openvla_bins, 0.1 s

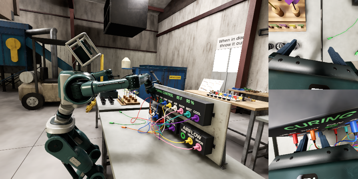R 179 79 1125, 42 85 32, 34 18 -92, 38. L -212 0 1465, 32 93 19, 10 17 -98, 110. Base. Camera 469, 5 -99 -16

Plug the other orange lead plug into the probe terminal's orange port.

126 127 127 128 128 128 88 128 128 128 128 128 128 255 128 128 128
